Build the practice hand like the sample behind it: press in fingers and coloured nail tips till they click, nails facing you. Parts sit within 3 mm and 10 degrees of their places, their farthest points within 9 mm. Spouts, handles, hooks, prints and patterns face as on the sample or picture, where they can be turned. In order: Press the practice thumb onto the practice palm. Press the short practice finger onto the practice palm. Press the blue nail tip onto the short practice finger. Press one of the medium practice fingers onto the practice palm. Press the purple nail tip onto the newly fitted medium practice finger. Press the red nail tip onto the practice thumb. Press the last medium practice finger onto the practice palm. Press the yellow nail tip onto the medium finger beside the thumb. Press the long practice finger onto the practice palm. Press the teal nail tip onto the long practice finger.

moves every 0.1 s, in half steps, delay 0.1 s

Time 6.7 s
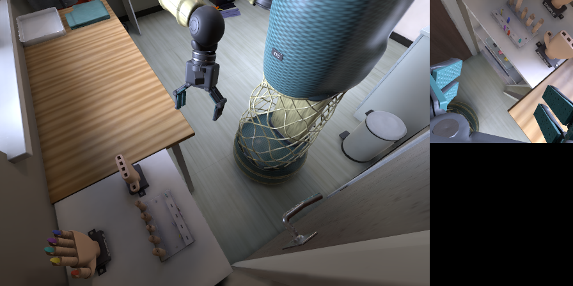C559 R485623346484589457408502538112e433565474

R491494496497502503500e500502500
R493496496497502503500e500500500
Re500500500
hold
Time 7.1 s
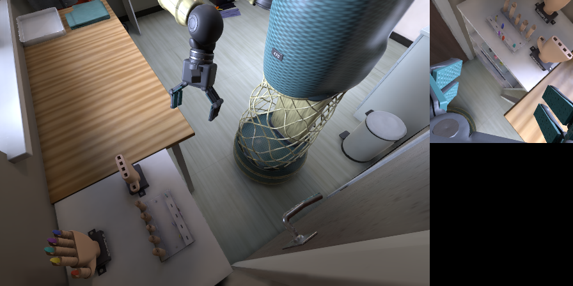C559 R482622345480587454408500540112e433565474

hold
B502500500
B510500500
B525500500
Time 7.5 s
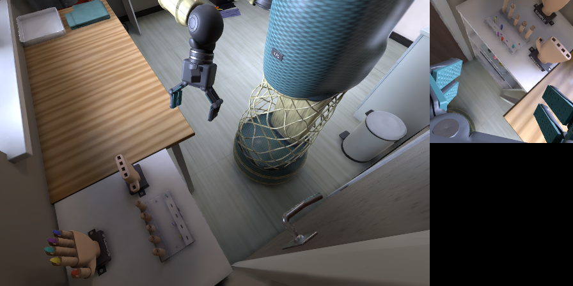C559 R482621344480587454409500540112e433565474

B538500500
B545500500
B544500501
B535500501
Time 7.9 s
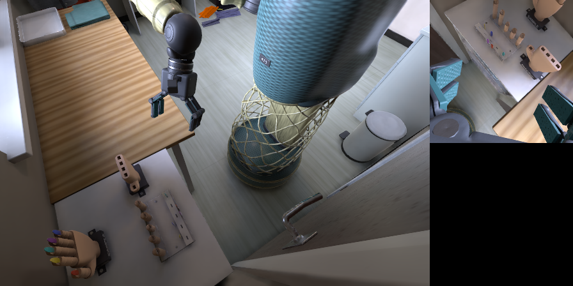C559 R467622335480587454409500540112e420565466

B520500500
hold
hold
hold
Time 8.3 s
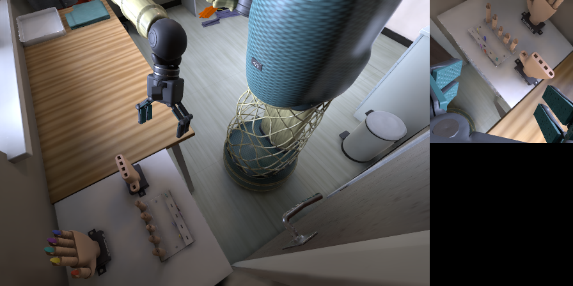C559 R461622332480587454408500540112e412565461

hold
hold
hold
hold
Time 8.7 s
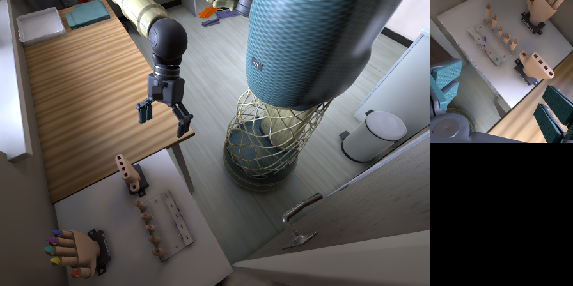C559 R461622331480587454408500540112e412565461

hold
hold
hold
R497506489500494500496
